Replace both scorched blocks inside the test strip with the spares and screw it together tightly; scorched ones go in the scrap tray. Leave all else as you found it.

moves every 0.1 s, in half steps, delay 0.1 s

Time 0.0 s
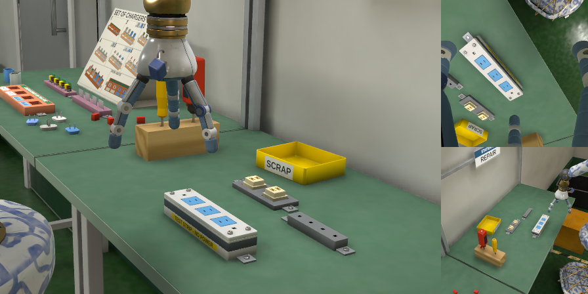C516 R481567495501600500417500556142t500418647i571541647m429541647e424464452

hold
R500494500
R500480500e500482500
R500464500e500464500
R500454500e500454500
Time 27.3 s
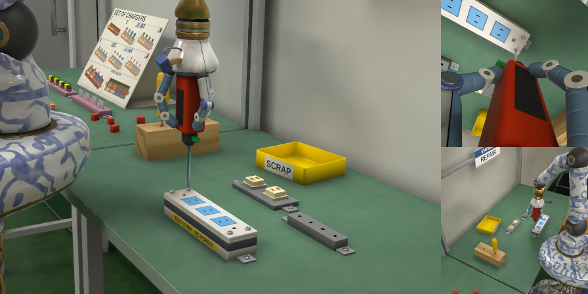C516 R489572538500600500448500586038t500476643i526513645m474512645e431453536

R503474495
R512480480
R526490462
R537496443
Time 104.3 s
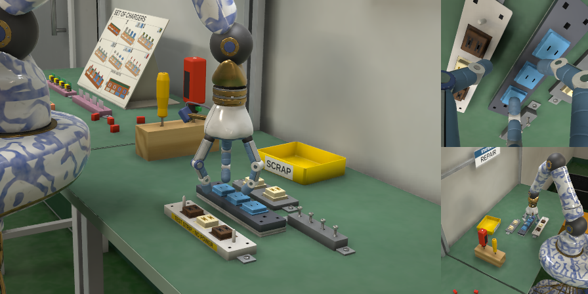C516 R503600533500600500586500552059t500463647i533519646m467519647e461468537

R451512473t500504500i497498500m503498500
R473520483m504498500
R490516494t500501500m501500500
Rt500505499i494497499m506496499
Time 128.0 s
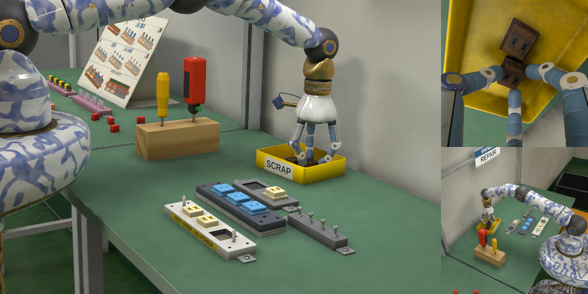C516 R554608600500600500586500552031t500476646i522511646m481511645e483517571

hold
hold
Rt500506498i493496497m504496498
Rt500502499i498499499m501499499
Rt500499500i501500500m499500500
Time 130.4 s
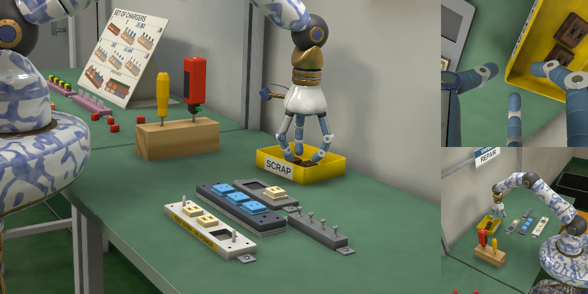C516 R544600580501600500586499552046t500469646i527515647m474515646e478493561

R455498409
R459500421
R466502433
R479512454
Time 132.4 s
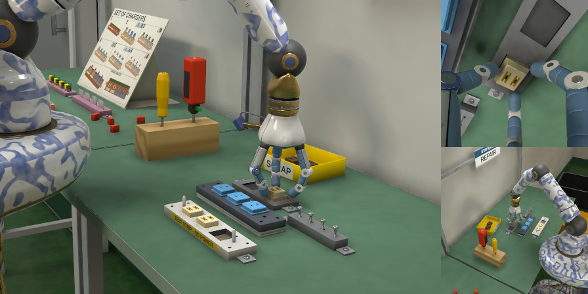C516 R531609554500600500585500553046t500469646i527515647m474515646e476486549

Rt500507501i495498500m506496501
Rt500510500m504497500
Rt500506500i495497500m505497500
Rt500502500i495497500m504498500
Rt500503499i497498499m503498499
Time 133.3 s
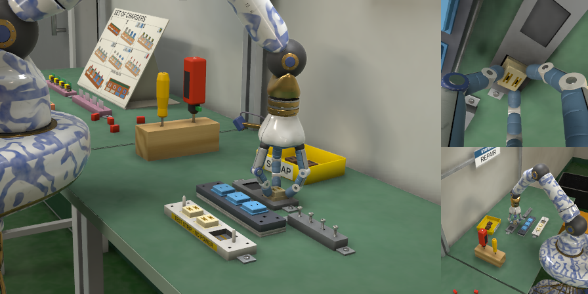C516 R531609554500600500585500553032t500477647i522512647m479512647e476486549

R500482500t500506498i493496497m507496497
R500474500
R499470497
R492464486
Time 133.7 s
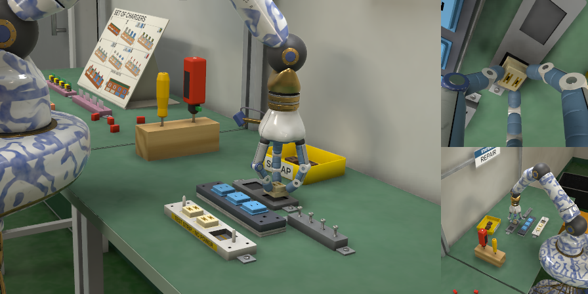C516 R531606555500600500585500553032t500477647i522513647m479512647e475484549

R484460472
R473470448
R461486425
R456496410
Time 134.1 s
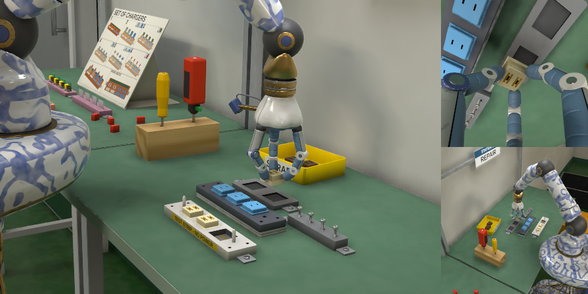C516 R528598548500600500585500553032t500477647i522513647m479512647e471478545

R452498405
R450500406
R451500407
R453498408
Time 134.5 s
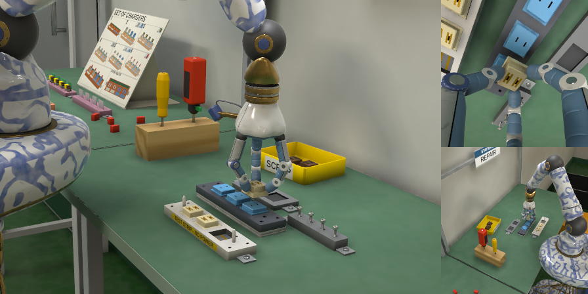C516 R518598529500600500585500553032t500477647i522513647m479512647e466473534

R453500408
R459508421
R467518435
R480528460
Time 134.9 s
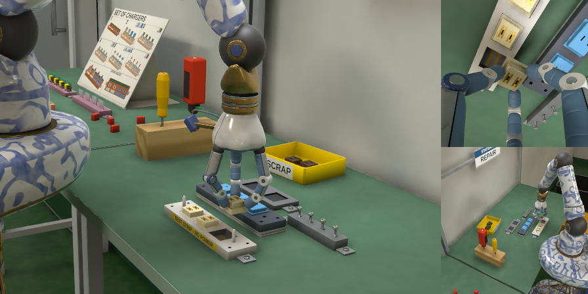C516 R508599510500600500585500553032t500477647i522513647m479512647e462470524

R490532482
R498520496500500500500
hold
R500500500
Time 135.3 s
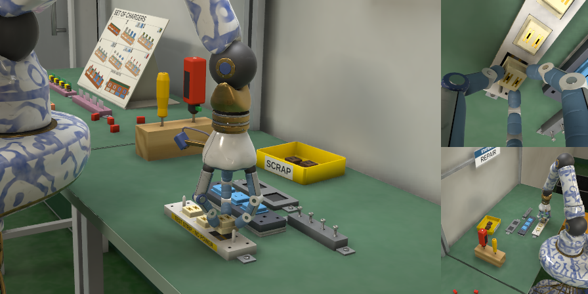C516 R505604505500600500585500553032t500477647i522513647m479512647e464473520

hold
hold
R498504499500502500500
R497510498
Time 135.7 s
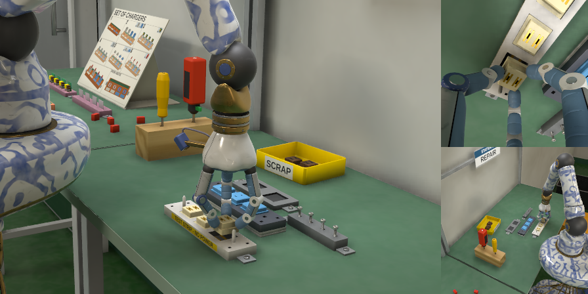C516 R505604505500600500585500553032t500477647i522513647m479512647e464473520

R497512498i493495497m507495497
R498510499
R500508500
R500508500
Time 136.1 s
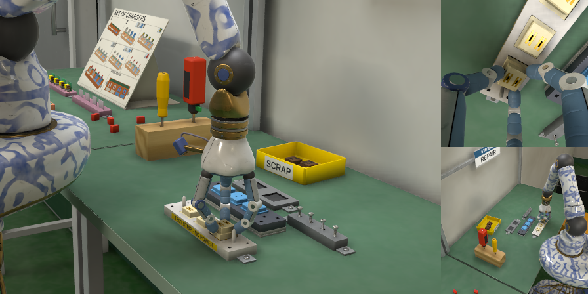C516 R505607504500600500586500552032t500477647i522512647m479512647e465474519

R500510500
R500508500
R500504500
hold
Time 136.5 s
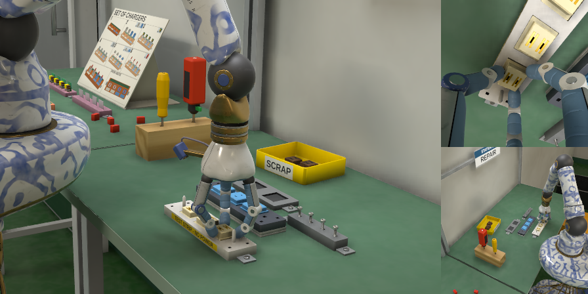C516 R505609504500600500586500552032t500477647i522512647m479512647e466476519

Rt500508497i491494496m509494496
Rt500509497i490493495m510493495
Rt500507497i492495496m508495496
Rt500502499i497498499m503498499
R500502500t500499500i501500500m499500500
Rt500498500i501501500m499501500
Rt500498500i502501500m498501500
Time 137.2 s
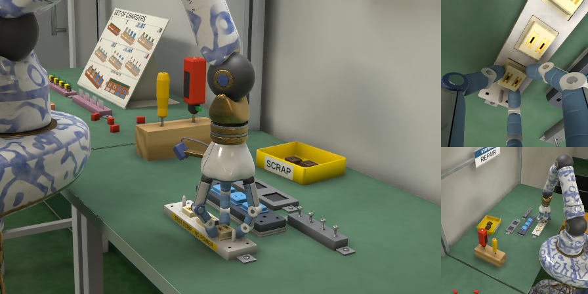C516 R505609504500600500586500552033t500476647i522512647m479512646e466476519

Rt500498500i502502500m497502500
Rt500493500i506503500m494504500
Rt500492500i506504500m493504500
Rt500492500i506504500m493504501
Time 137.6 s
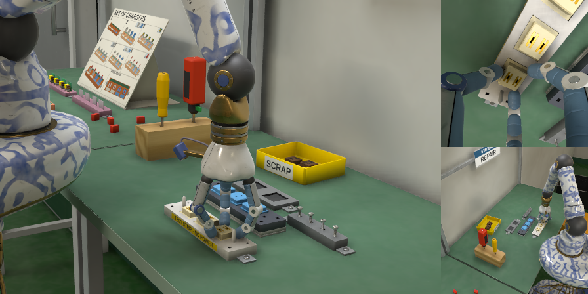C516 R505609504500600500586500552038t500474646i524514646m477513646e467476519

Rt500496500i504503501m495503501
Rt500501500i503502501
hold
Rm497502501
Rt500501500
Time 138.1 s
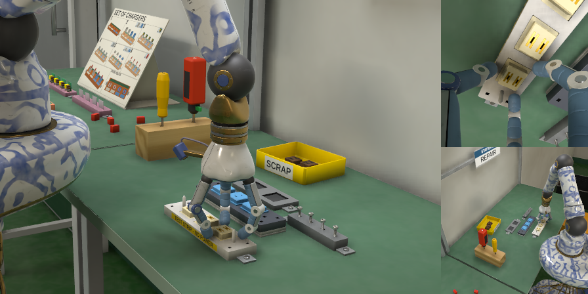C516 R505609504500600500586500552049t500468647i529517646m472516646e466476518

hold
R500500500t500496500i505503500m494504501
R500488500t500490500i511507500m488507501
R501476503t500485500i515509500m482511500
R503466511t500483500i514508500m485509500
R505464526i508504500m492505499
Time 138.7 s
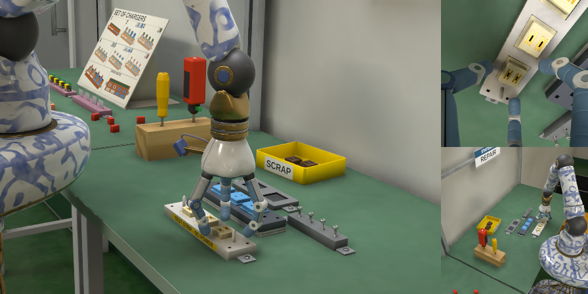C516 R505606504500600500586500552070t500460647i538522647m462522647e465474519

R514476553i503501500m498501500
R521490581
R527498598
R527500601
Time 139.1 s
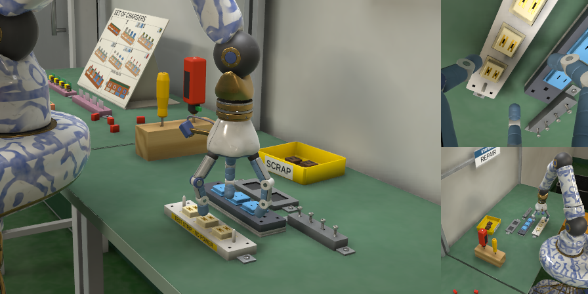C516 R508601515500600500586500552089t500448647i546526647m454527647e463471526

R524500592
R521500581
R516506559
R510510537
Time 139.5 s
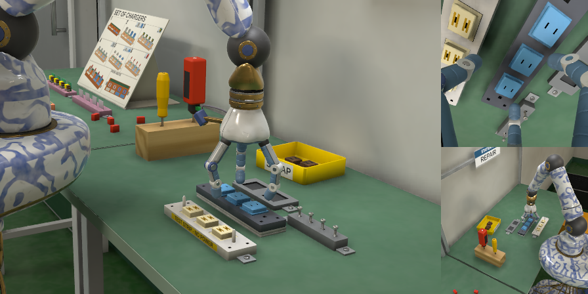C516 R513601535500600500586500552089t500448647i546526647m455527647e466472538

R506506518
hold
R500500500
hold
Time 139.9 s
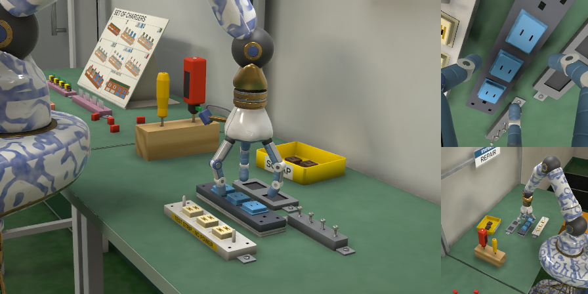C516 R515602540500600500586500552089t500448647i546526647m455527647e467474541

R500502500
R500516500
R498532499
R498536499
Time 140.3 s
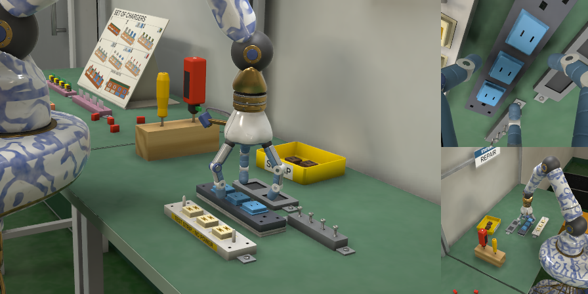C516 R515605540500600500586500552089t500448647i546526647m455527647e468475540

R500530500
R500518500
hold
hold
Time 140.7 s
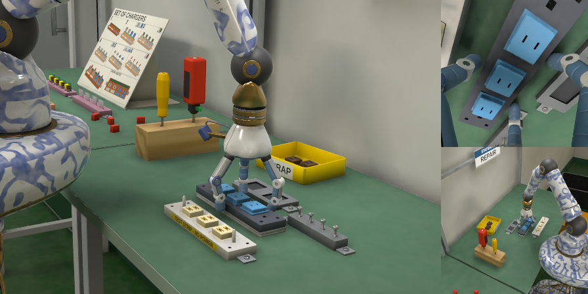C516 R515610540500600500586500552089t500448647i546526647m455527647e471478540

hold
R500500500t500506500i495498500m504497500
Rt500511500i490495500m509494500
Rt500503500i497498500m503498500
Rt500506499i492495499m508495499
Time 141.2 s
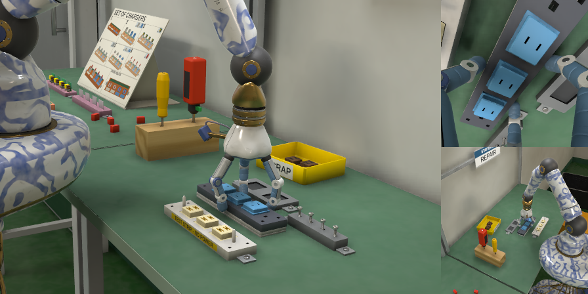C516 R515610540500600500586500552078t500454647i540524647m459524647e471478540

Rt500509499i489493498m512493498
Rt500511498i488493497
R500498500t500514498i489492498m511492498
R500494500t500515497i492491498m508491498
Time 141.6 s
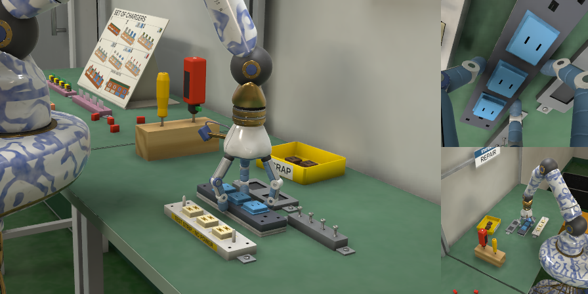C516 R515610540500600500586500552069t500455646i534522646m465522646e471478540

R500490500
R500486500t500513498m507490498
R500484500
R500482500i494490499m506489498
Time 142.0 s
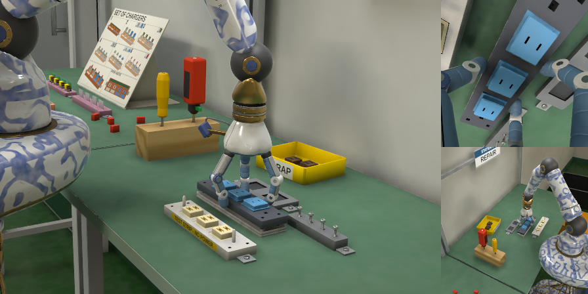C516 R515608540500600500586500552068t500455646i534522646m465522646e470477540

R500486500
Ri495490499
R500498500
Ri496490498m506490498
hold
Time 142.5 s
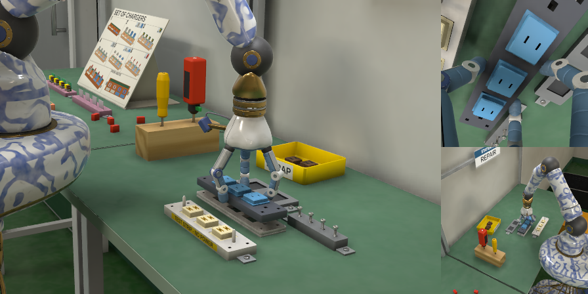C516 R515606540500600500586500552068t500454647i534521646m465521646e469476540

R500492500
R500478500i497490498m504489498
R495470492
R486470480
R478478463
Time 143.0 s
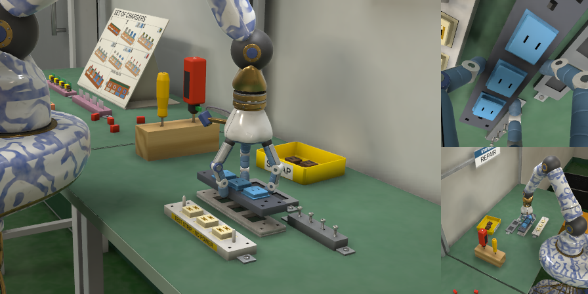C516 R514602539500600500586500552069t500454647i534521646m465521646e467473540

R470488449
R464496443
R464500440
R465500441
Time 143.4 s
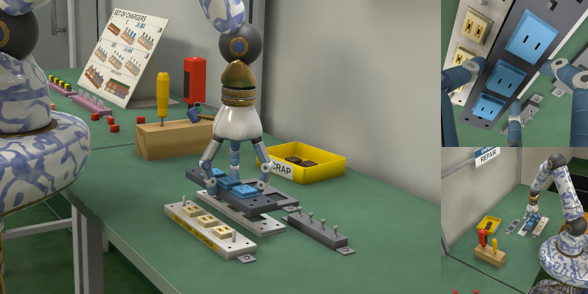C516 R508600529500600500586500552069t500454647i534521646m465521646e462470534

R468500445
R472504457
R482512472
R489516487
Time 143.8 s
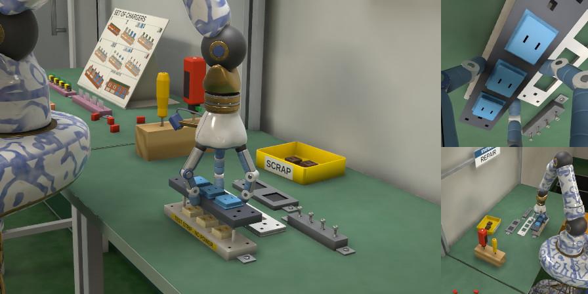C516 R502600518500600500585499552069t500454647i534521646m465521646e460468528

hold
hold
hold
R503502499
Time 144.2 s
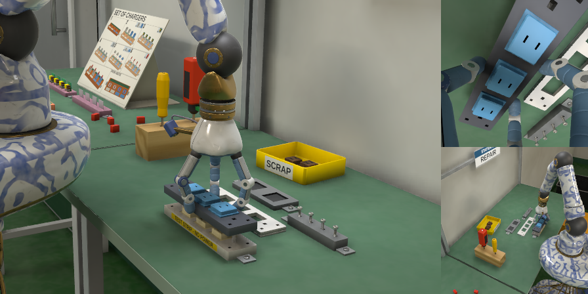C516 R500602516500600500586500552069t500454647i534521646m465521646e461469527

R503506499503500499500
R503508499
R500508500501500498500
R500508500
